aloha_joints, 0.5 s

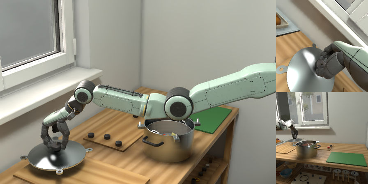R joints -38 59 40 -6 -63 10, 737 520 899, 0 0 -100, 87 49 0, 36, tips 20 26 149, 30 81 150, 7 80 150, -13 50 68. Torso joints 570. Base. Camera -448 1210 1662, 67 -64 -37, -68 -73 2
[-0.671, 1.038, 0.695, -0.111, -1.093, 0.182, 0.31, 0.020, 0.026, 0.149, 0.030, 0.081, 0.150, 0.007, 0.080, 0.150, -0.013, 0.050, 0.068, 0.570, 0.000, 0.000, 0.000]

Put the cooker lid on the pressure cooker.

[-0.670, 1.034, 0.692, -0.105, -1.087, 0.173, 0.18, 0.022, 0.057, 0.141, 0.029, 0.068, 0.146, 0.007, 0.065, 0.144, -0.013, 0.051, 0.067, 0.626, 0.000, 0.000, 0.000]
